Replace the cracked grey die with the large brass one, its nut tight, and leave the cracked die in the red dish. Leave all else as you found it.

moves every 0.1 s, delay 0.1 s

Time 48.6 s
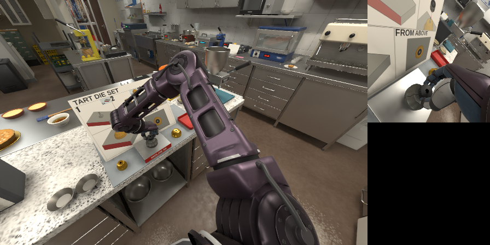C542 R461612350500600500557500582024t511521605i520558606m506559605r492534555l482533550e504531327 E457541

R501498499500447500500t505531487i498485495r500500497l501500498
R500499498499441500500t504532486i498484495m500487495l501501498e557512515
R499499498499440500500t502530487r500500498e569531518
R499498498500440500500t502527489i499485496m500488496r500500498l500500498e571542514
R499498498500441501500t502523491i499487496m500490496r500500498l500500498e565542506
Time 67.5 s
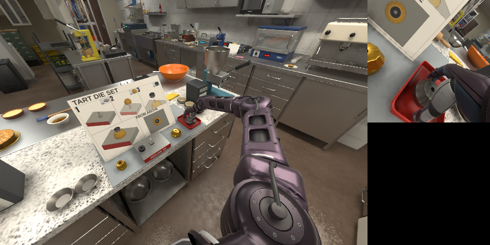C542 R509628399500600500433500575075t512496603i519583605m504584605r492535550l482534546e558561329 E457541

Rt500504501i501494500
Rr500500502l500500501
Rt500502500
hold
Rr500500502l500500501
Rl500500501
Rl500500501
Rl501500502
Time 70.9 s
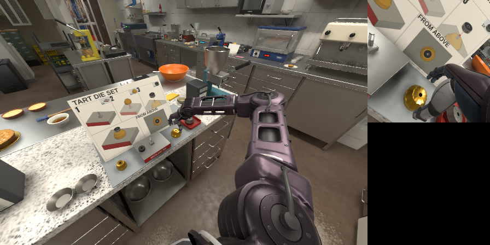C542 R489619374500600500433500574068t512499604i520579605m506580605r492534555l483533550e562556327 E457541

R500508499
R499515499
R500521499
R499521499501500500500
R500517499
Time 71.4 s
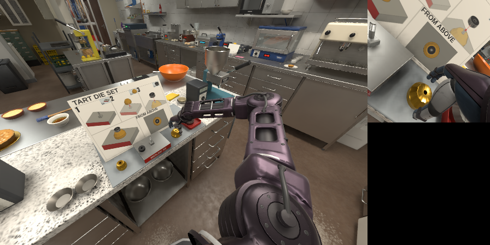C542 R489626374500600500433500574068t512499604i520579605m506580605r492534555l483533550e561558328 E457541

R500512499
R500506499
hold
hold
Rt500507500i500493500m500494500
Rt500513500i500487500m500488500
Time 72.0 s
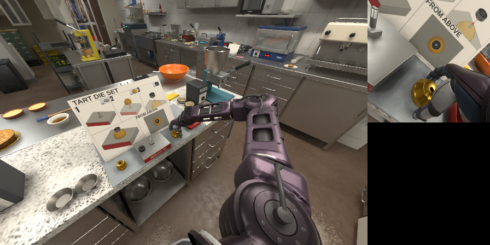C542 R489629374500600500433500574068t512499604i520579605m506580605r492534555l483533550e560559328 E457541

R499500499t500513500i500487500m500488500
Rt500507500i500495500m500488500
Rt502521498i499490500m500492499r500500499l500500499
Rt504542489i498480497m499482495r500500497l500500498
Rt507556475i497471493m499474490
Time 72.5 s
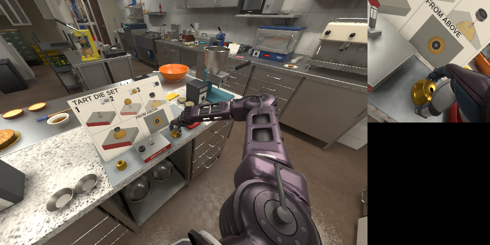C542 R489629374500600500433500574052t512506604i521571605m505571606r492534555l482533550e560559328 E457541

Rt507554476l500500498
Rt507555474i497469492m499472490r500500498l501500498
Rr500500498
Rr500500498l500500498
Rt507552477i497470493m501473491r500500498l500500498
R500495499t506545483i498474495m501477493r500500498
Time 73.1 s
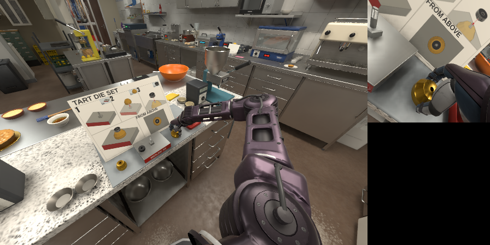C542 R489629374500600500433500574049t511509605i520571605m503571605r492534551l483533546e560559328 E457541

R500487499t505541486i498476495m501479494r499500498l500500498
R499476499t505544485i497475495m501478494r499501498
R499465498t506549480i497472494m501476492l500501499
R495456495t507553476i497470492m500473490r500501499l500501499e506487496
R489452490t507555474i497468492m499472490r500501499e503487498
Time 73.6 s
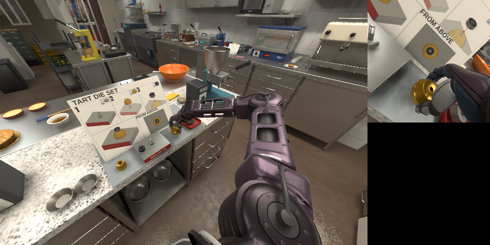C542 R489620373500600500433500574050t512508605i521571605m506571605r491535548l482534544e562557327 E457541

R478458482l500501499e495488502
R467474472r500501499e484490507
R460487467e477490510
R459495466e473492511
R463497469
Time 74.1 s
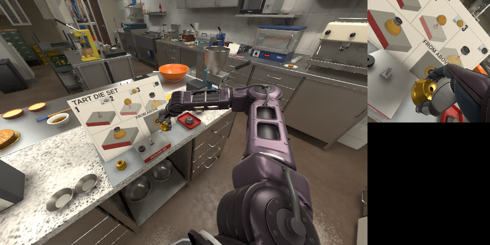C542 R476607362500600501433500574050t512509605i521571605m504571605r492536547l482535543e558551328 E457541

R468498472
R473498476
R477500480
R483503485
R490505490
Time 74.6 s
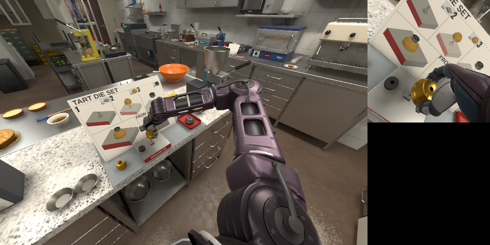C542 R462607351500600500433500574050t512509605i521571605m504571605r492536547l482535543e545549333 E457541

R496505495
hold
hold
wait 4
R501498498
hold
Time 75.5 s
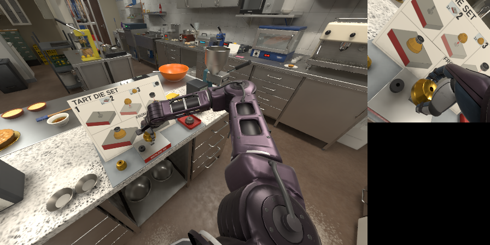C542 R460609350500600500433500574050t512509605i521571605m504571605r492536547l482535543e543550333 E457541

hold
R500497498
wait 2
R500500498
R500502499499499500500
R500503499
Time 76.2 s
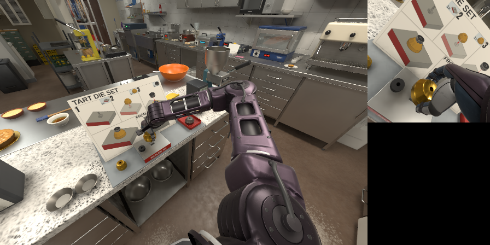C542 R460610349500600500433500574050t512509605i521571605m504571605r492536547l482535543e543550333 E457541

R500503499
R500503498
R500503498
R500503498
R500504498
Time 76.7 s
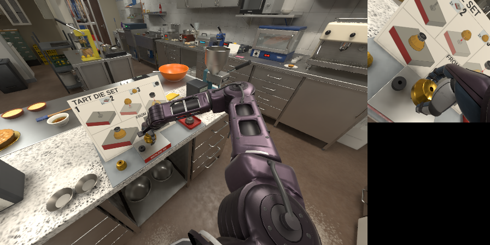C542 R460613349500600499432501574050t512509605i521571605m504571605r492536547l482535543e542551333 E457541

R500504498
R500503498e500498500
R500503498
R499503499
R500503499
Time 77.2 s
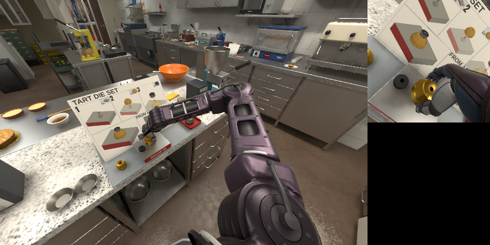C542 R460616349500600499432501574050t512509605i521571605m504571605r492536547l482535543e542552334 E457541

R500503498
R500503498
R500503498
R500503499
R500504498
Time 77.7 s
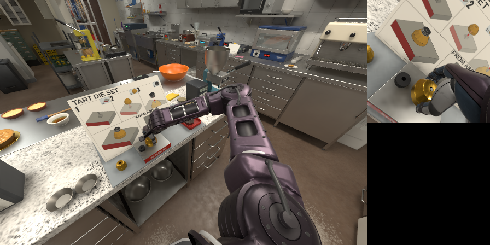C542 R460619349500600499432501574050t512509605i521571605m504571605r492536547l482535543e541553334 E457541

R500504498
R500503498
R500503498
R500503498
hold
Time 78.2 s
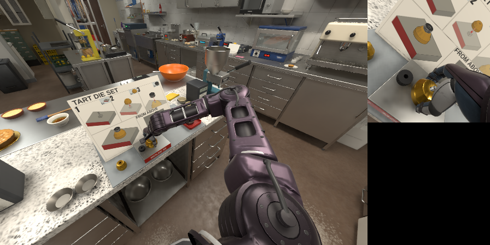C542 R460621349500600499432501574050t512509605i520571605m504571605r492536547l482535543e541555334 E457541

hold
R500498499
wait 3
R500500499t506550480i497472493m501475492
Rt502523497i498488499m501489498
Rt500499500i500501500m500501500
Rt500497499i500503500m499503500
Rt500496499i500505500m499504500
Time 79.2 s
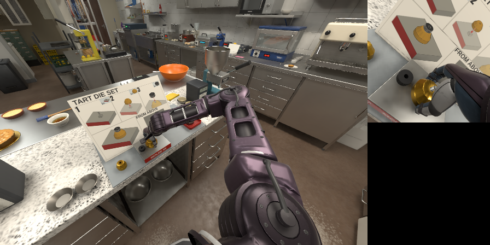C542 R460621350500600499432500574053t512506605i520572605m504572605r492536547l482535543e541555334 E457541

R500499498t501486498i500513500m500513500r500500502l500500502
Rt501490499i500510500m501510500r500499503l500499502
Rt501497500i500502499m501503499r500498506l501498505
Rt500504501i500494500m501495500l500499503
Rr500500503
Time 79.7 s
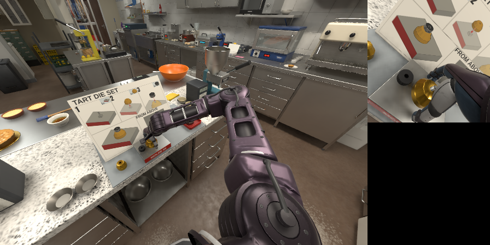C542 R460621350500600499432501574072t513497603i520582605m504582605r492534551l482533546e541555334 E457541

Rt500503501i500497500r500500502l500500501
R500491499r500500502
R499481498t500505500i500498500m500497500r500500502l501499503
R495471494t500509500i500494500m500492500
R489469488501501500500t501512500i499494500m500494499l500500501
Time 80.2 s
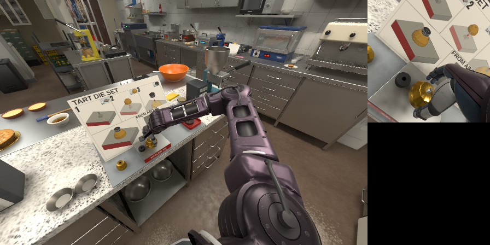C542 R460617349500600499432500574061t512503605i520577605m505576606r492534555l482532549e541554334 E457541

R482477481t500502500i500499500m500498500
R477489477t500504500i500495500m500495500e478493503
R480504479e478499503
R486511485l500500501e484503502
R493511492t501510499i499495500m500495499l501500500e492503501
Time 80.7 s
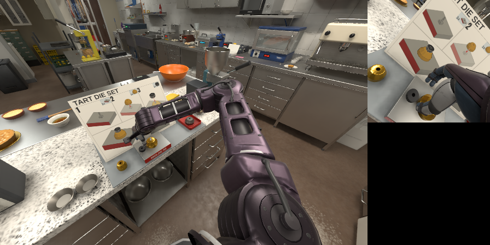C542 R452611341500600500433500574044t513511605i520569605m505568605r492534555l482533549e534551335 E457541

Rt502529493i499486498m500486496r500500498l501500498
Rt500499500i500499500m500501500r500499500l501500500
Rr500500501l500500501
hold
Ri500503500
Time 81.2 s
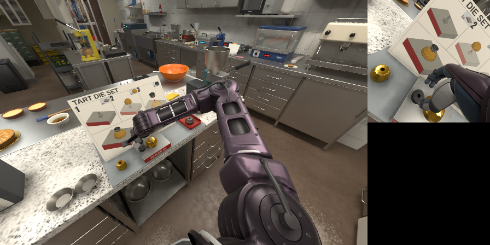C542 R451613340500600500433500574038t513515604i520565605m505566605r492534556l482533550e531550335 E457541

R500502499
R500508499
R500513499
R500516498
R500515498
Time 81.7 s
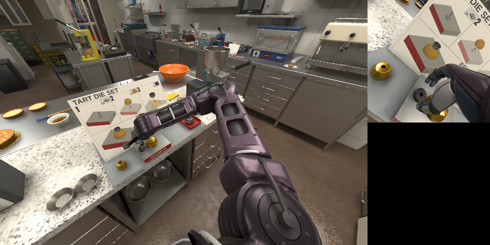C542 R451617340500600500433500574042t513513604i520567605m505567605r492534556l482533550e531553335 E457541

R500513498
R500508499
R500504499
hold
hold
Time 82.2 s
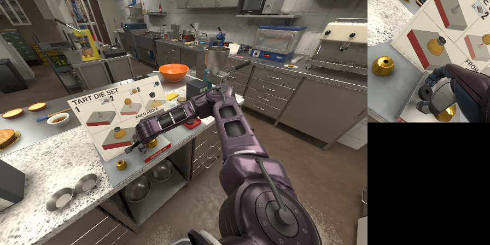C542 R451621340500600500433500574042t513513604i520567605m505567605r492534556l482533550e530555335 E457541

Rt500511500i500490500m500491500
Ri500488500m500488500
Rt500502500i500497500m500497500
Rt500506499i500498499m500498499r500500499l500500499
Rt501510498i500498499m500498499r500500497l500500498
Ri500496499m500496499l501500498
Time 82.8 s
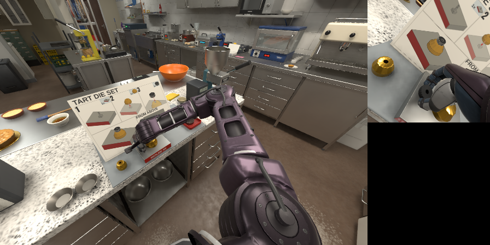C542 R451621340500600500433500574026t513521604i520559605m505560605r492534555l482533550e530555335 E457541

Ri499496499m500496499l501500498
Ri499495499m500495499r500500498l501500498
Rr500500498
Rt500508498r500500498l500500498
hold
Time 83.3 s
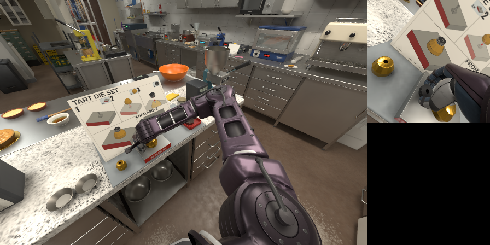C542 R451621340500600500433500574024t513522604i520558605m505559605r492534552l483533547e530555335 E457541

R500499499r500500498l500500498
R500493499
R500485499500499500500
R500482499500493500500r500501498l500501499
R500485498500486500500
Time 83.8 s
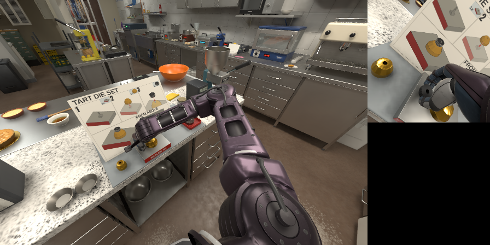C542 R451618340500600500432500573024t513522604i520558605m505559605r492534549l482533545e532553335 E457541

R500488499500481500500
R500489499500479500500e512490498
R500489500500479500500r499501499l500501499
R500489499500479500500
R500489500500479500500
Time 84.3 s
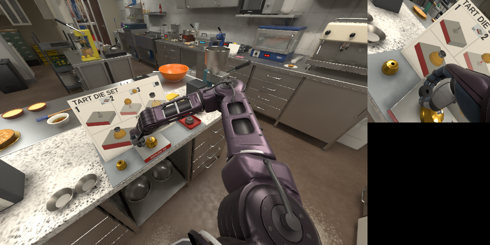C542 R451612340500600500414500551024t513522604i520558605m505559605r492535548l482534544e536550334 E457541

R502489501500479500500
R504491503500479500500
R505492504500479500500
R506495505500479500500
R506496506500479500500
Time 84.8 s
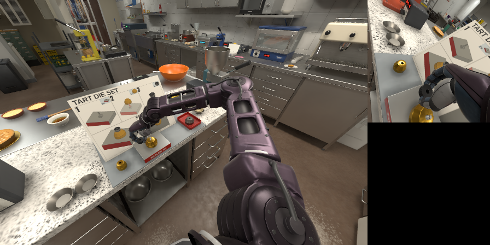C542 R452608341500600500402500518024t513522604i520558605m505559605r491535547l482535543e540548334 E457541

R507498506500479500500
R507499506500479500500
R507500506500479500500
R507500506500479500500
R507499506500479500500
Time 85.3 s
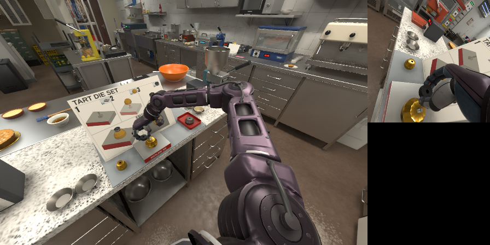C542 R456607345500600500402500479024t513522604i520558605m505559605r491535547l482535543e541553334 E457541

R507500506500479500500
R507500506500479500500
R507502506501479500500e487502502
R505504505501480500500
R503506503500480500500
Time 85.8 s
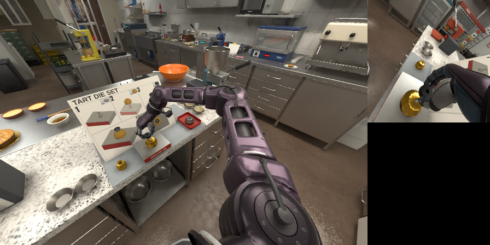C542 R460607349500600500416499446024t513522604i520558605m505559605r491535547l482535543e536555335 E457541

R502505501500486500500
hold
hold
hold
hold
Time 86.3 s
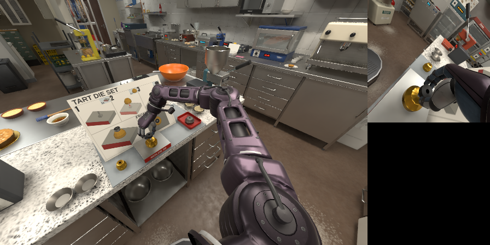C542 R460609350499600499425499434024t513522604i520558605m505559605r491535547l482535543e533556335 E457541

R500500499501500499500
R501501500
R501502500
R501504499
R500504498
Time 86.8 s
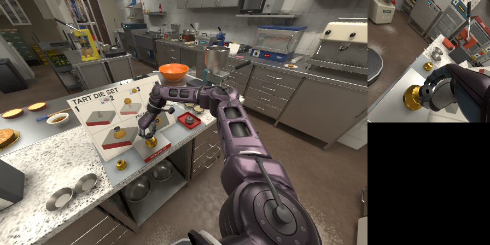C542 R461609350500600500425500434024t513522604i520558605m505559605r491535547l482535543e533556335 E457541

R500505498
R500505499
R500504499
hold
R500499499
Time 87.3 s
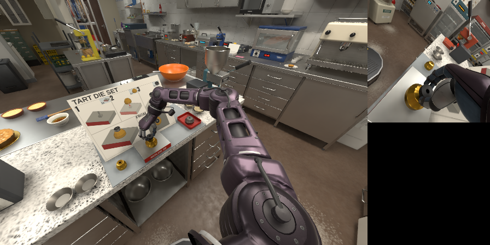C542 R461612350500600500425500434023t513522604i520558605m505559605r491535547l482535543e532557335 E457541

hold
hold
hold
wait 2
R500500499500523500500t501516496i499493499m500492497l500500501
R500500499500545499500t502526490i499487496m500487494r500500501
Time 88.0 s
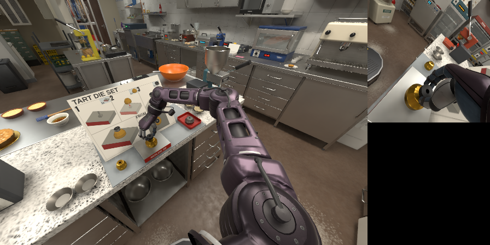C542 R461611350501600500420501440023t513522604i520558605m505558605r491535547l482535543e535557335 E457541

R501500499501554500500t503530487i498485495m500485493e535485494
R500500499501549501500t503530487i498484495m500484493r500501500
R500500499500545501500r500501499l500500499e515478495
R499500499500543501500t504529488m499484494e508488497
R499500498500542500500t504527489i497486496m499485494e504502499
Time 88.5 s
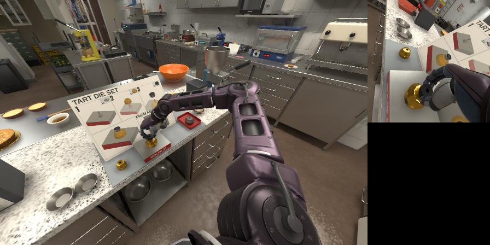C542 R461612350501600500402501519021t512524604i521557605m506558604r491536547l481535543e546549333 E457541

R499500499500544500500t504523491i497488497m499488496
R499500500500550500500t504520493i497490497m499489496
R499500500501555500500t504518494i498491498m499490497
R499500500501559500500t502516495m500491497e464497506
R499501499501561500500e451483504
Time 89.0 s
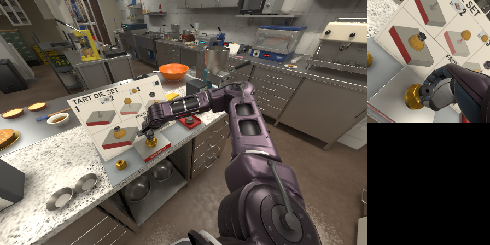C542 R461611350501600500440501580022t514523604i520558605m505558605r491536547l481535543e542551334 E457541

R499501499500562500500e440466499
R499501499500562499500t501518494m500491497e429452489
R500500500501562499500t502521493i498489497m500489496e426452480
R500500500501557499500t502516495i498492498m500492497e434463476
R500499500501537499500t501505499i499498499m500498499e459480482
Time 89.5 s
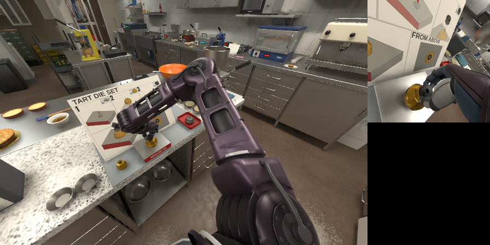C542 R461612350500600500546500589022t513523604i521557605m506558604r491536547l481535543e508532329 E457541

R501499500500510500500t500499500i500502500m500501500e484488491
R501500500500477500500t501497500i500504500m500503500
R501500499500453500500t501497500i500505500m500504500
R500500498499441500500t500498500i500503500e554508515
R500499497499438500500m499500500e569526519
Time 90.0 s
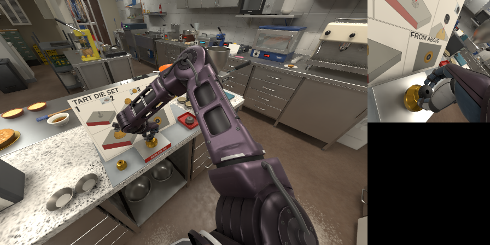C542 R461612350501600500521500598031t514518605i520562605m506561605r491536547l481535543e508528327 E457541

R500499498500438501500t499498500m500499500r500499501l500500501e574540516
R500499498500438501500m500500501r500500503e570544509
R500498499501440501500r500499504l501499504e557537502
R500498500501443501500l501499503
R499498500500449501500
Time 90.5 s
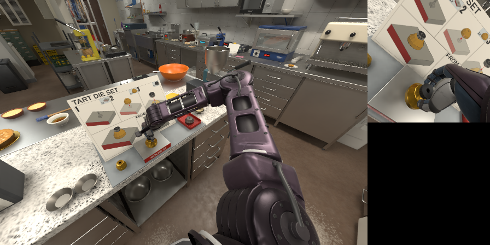C542 R461612349502600499422502562033t513516605i520562605m505562605r491535551l482534546e542545333 E457541

R499498500500455501500r500498503l501499503
R499498500500459502500e508514500
R499498500500459502500r500499503e505527502
R500499500500456501500i499500500l500500501e497534504
R500499500500453500500t500505500i499496500m500494500l500500501
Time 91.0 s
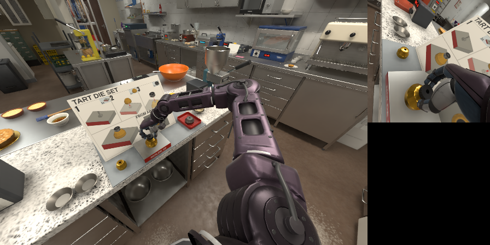C542 R460611350501600500400501494033t513516605i520562605m505562605r491533555l482533549e544553333 E457541

R499499499500447500500r500500501
R498499498499447501500t500505500i500496500
R499499497499464501500t500503499i500499500m500498499
R500499498500490501500t501514496i500495499m500494497r500501499l500500499
R501499498501522500500t501526491i499490497m500489495r500500497l500500498
